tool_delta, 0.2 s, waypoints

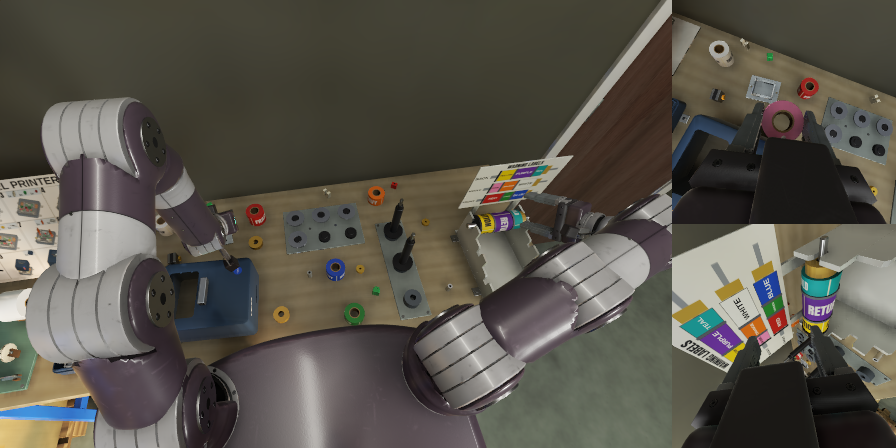R 498 691 474, -54 51 67, 10 83 -55, 71. L -293 679 435, -23 75 62, 94 0 34, 54. Base. Camera 906, 0 85 53, 100 0 0

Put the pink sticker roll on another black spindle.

R500500500500501500500 L494547481487500514495 B500500501
